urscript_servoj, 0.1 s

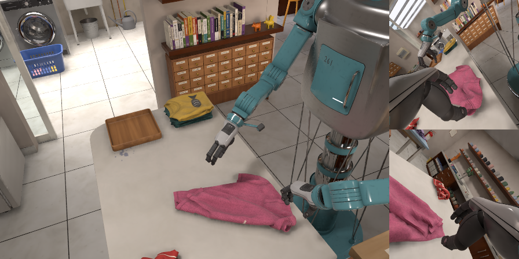R joints 31 5 -40 83 0 -50 7, 567 -19 151, 38 -6 -92, 78 56 28, 44, tips 15 17 124, 21 76 125, 4 76 125. L joints 26 50 -35 89 93 -62 -67, 420 260 123, 2 -10 -99, -24 96 -10, 47, tips 15 -16 124, 21 -78 125, 4 -78 125. Torso joints 432. Base. Camera 875 715 899, -24 -75 -61, -93 36 -7
servoj([0.5356, 0.0807, -0.6980, 1.4468, 0.0029, -0.8694, 0.1216]) # right
rq_move(138) # right
set_thumb([0.015, 0.017, 0.124]) # right
set_index([0.021, 0.076, 0.125]) # right
set_middle([0.004, 0.076, 0.125]) # right
servoj([0.4470, 0.8747, -0.6156, 1.5537, 1.6155, -1.0876, -1.1627]) # left
rq_move(130) # left
set_thumb([0.015, -0.016, 0.124]) # left
set_index([0.021, -0.078, 0.125]) # left
set_middle([0.004, -0.078, 0.125]) # left
set_torso([0.432])
set_base([0.000, 0.000, 0.0000])

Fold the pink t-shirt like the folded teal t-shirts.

servoj([0.5162, 0.1045, -0.7393, 1.5193, -0.0157, -0.9486, 0.2136]) # right
rq_move(137) # right
set_index([0.021, 0.077, 0.125]) # right
set_middle([0.004, 0.077, 0.125]) # right
servoj([0.3932, 0.9238, -0.5908, 1.6409, 1.5773, -1.0003, -1.0227]) # left
rq_move(131) # left
